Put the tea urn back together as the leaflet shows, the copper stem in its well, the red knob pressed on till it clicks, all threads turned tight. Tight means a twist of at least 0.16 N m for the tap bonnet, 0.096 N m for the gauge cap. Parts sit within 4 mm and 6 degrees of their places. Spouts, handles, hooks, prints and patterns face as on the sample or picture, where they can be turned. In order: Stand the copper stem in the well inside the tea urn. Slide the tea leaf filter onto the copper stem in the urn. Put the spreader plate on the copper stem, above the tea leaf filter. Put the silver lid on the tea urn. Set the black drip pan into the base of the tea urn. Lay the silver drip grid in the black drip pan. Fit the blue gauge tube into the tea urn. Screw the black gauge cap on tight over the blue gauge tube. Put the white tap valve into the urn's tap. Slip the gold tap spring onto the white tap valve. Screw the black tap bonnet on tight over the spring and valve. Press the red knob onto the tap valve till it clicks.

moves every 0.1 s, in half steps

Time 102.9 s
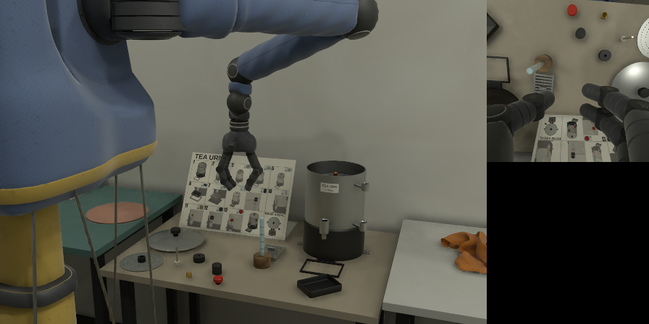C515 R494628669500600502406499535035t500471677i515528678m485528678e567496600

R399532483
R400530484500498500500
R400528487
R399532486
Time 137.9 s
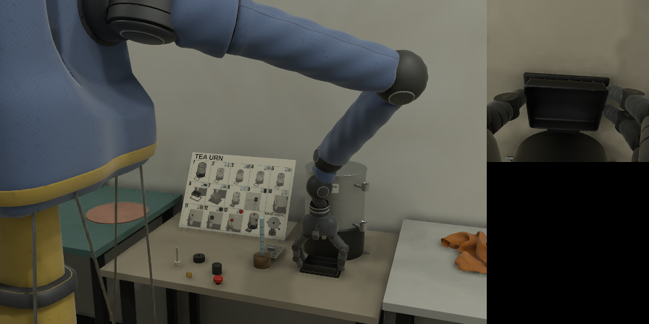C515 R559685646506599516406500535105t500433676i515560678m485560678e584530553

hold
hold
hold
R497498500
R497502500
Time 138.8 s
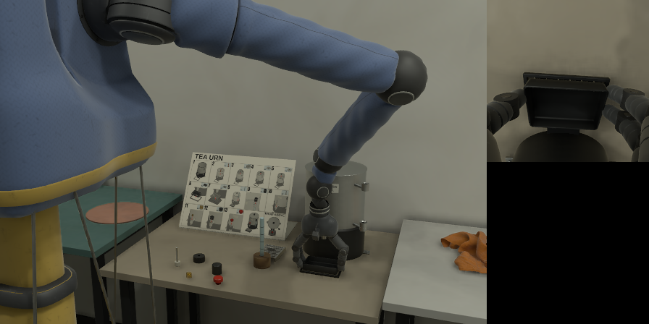C515 R559685646506599515406500535105t500433676i515560678m485560678e584530553

R497498500
hold
hold
hold
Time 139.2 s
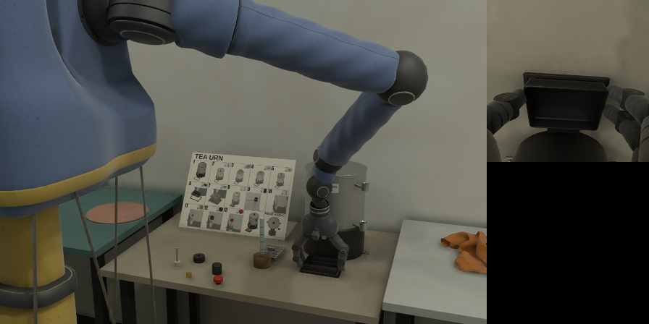C515 R559685646506599515406500535105t500433676i515560678m485560678e584530553

Rt500509501i500493500m500494500
Rt500501500i500499500m500499500
Rt500499500i500501500m500501500
R497498500t500498500i500503500m500503500
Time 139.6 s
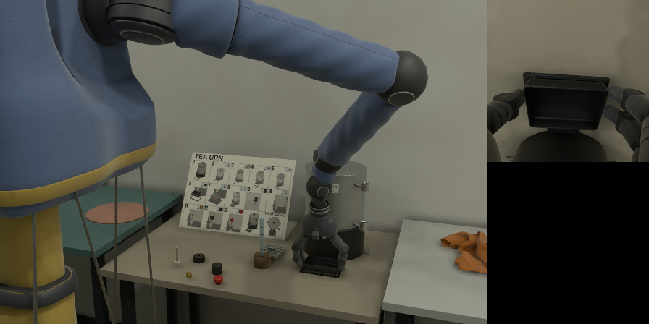C515 R559685646506599516406500535107t500431676i515561678m485561678e584531553

Rt500497500i500504500m500504500
R497494500t500495500i500508500m500507500
R497484500t500494500i500509500m500508500
R497474497t500497500
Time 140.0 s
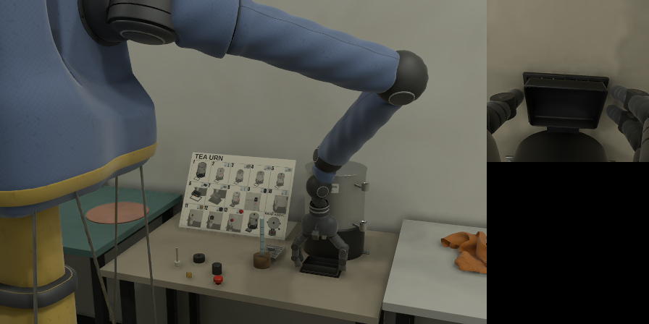C515 R559684646506599516406500535119t500427676i515568678m485568678e584530552

R495464491m500504500
R495462486t500501500i500501500
R495472491
Rt500501500
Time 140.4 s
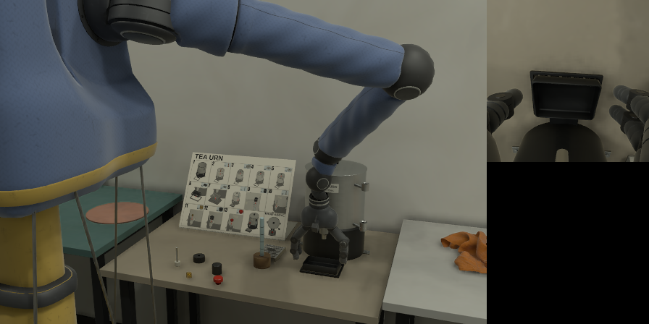C515 R559677644506598516406500535122t500426676i515571678m485571678e586527549

hold
hold
hold
hold
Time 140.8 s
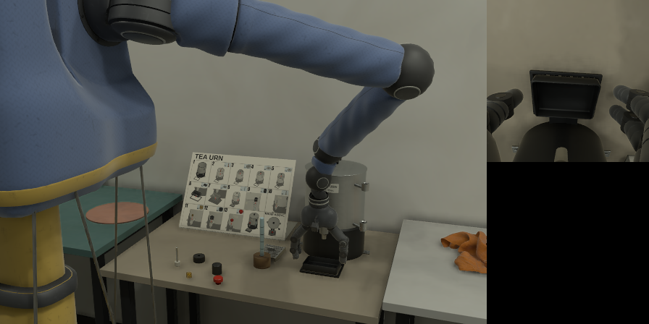C515 R559677644506599516406500535122t500427676i515571678m485571678e586527549

R499496496
hold
hold
hold
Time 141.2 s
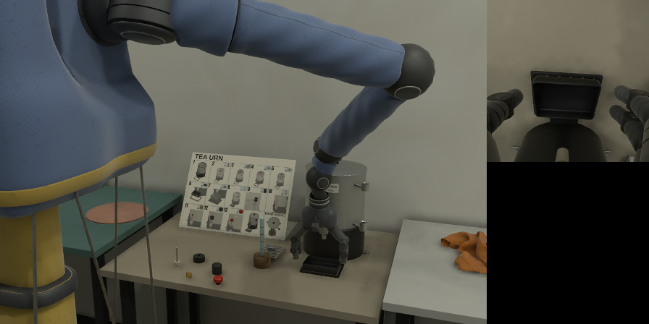C515 R559677644506599516406500535122t500427676i515571678m485571678e586527549

R491482484t500509500i500491500m500493499
R485462470t500512500i500487500m500489499
R484436471501504499500t500511500i500487500m500489499e515468467
R484416483501508499500t500507500i500487500m500487500e515458472
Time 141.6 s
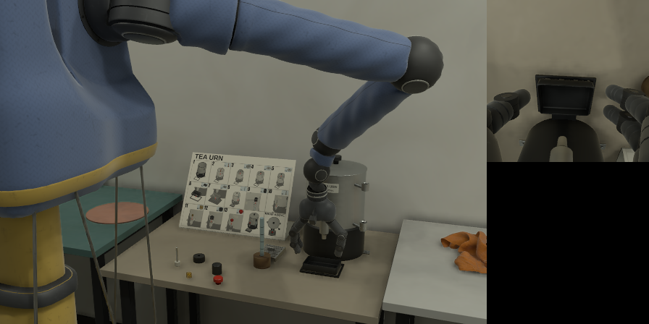C515 R556668639507598517407501537099t500438676i515559678m485561677e588523544

R485404490501510499500t500504500i500487500m500487500e514458474
R486398494501510499500t500504500i500488498m500487500e514456474
R485398495501510499500t500506500i500488492m500488494e512458475
R484398498501510499500t500509501i500488487m500488489e510454482
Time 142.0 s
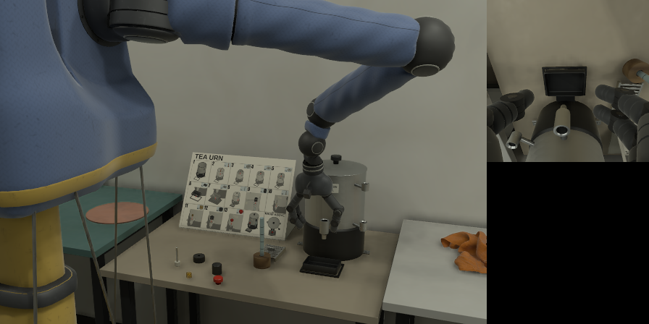C515 R554647638510598518410501544078t500443676i515543673m485545675e591513537

R480398502501508499500t500509500i500487484m500487483e507456490
R471406513501508499500t500512493i500489489m500489487e503464509
R458444534501510499500t500512489i500489495m500489493e496484539
R449484556501510499500t500512485i500490499m500490498e485504575
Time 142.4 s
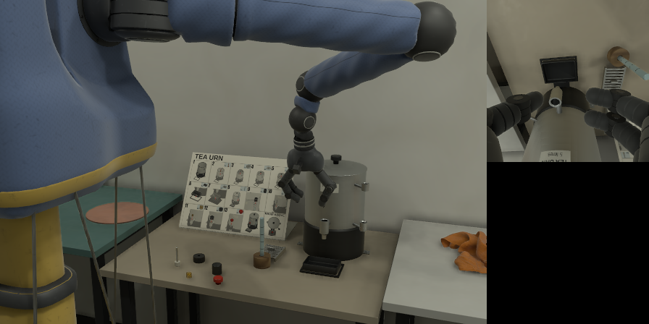C515 R547631643512597520413500550049t500458669i515529660m485530660e592505539

R447526569500510497500t500512488i500495500m500495500
R454548571503510497500t500509492i500495500m500495500
R462556571503510497500t500507497m500497500
R471558571503510497500t500505499
